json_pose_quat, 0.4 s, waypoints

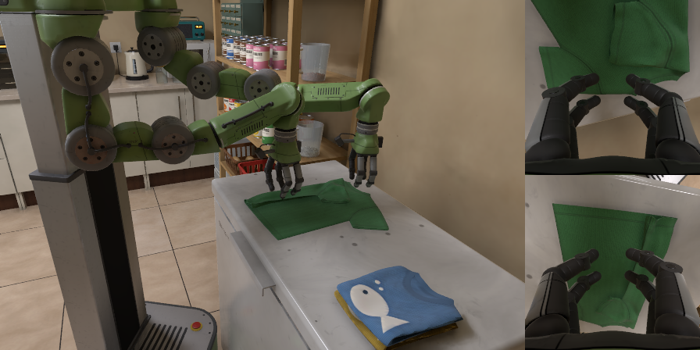R 474 37 86, -1 0 -100, -66 75 0, 36, tips 19 -26 147, 18 26 147, -18 26 147, -18 -26 147. L 699 144 85, 0 0 -100, -19 98 0, 36, tips 19 26 147, 18 -26 147, -18 -26 147, -18 26 147. Base. Camera 560 -907 560, -14 90 -42, 99 16 1
{"right": {"position": [0.474, 0.037, 0.086], "rotation": [0.004, 0.355, -0.935, 0.000], "gripper": 0.036, "thumb": [0.019, -0.026, 0.147], "index": [0.018, 0.026, 0.147], "middle": [-0.018, 0.026, 0.147], "ring": [-0.018, -0.026, 0.147]}, "left": {"position": [0.699, 0.144, 0.085], "rotation": [0.001, 0.094, -0.996, 0.001], "gripper": 0.036, "thumb": [0.019, 0.026, 0.147], "index": [0.018, -0.026, 0.147], "middle": [-0.018, -0.026, 0.147], "ring": [-0.018, 0.026, 0.147]}, "base": [0.000, 0.000, 0.000]}

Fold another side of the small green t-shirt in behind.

{"right": {"position": [0.474, 0.039, 0.086]}, "left": {"position": [0.697, 0.146, 0.085], "rotation": [0.001, 0.093, -0.996, 0.007], "gripper": 0.035}, "base": [0.012, -0.029, -0.068]}
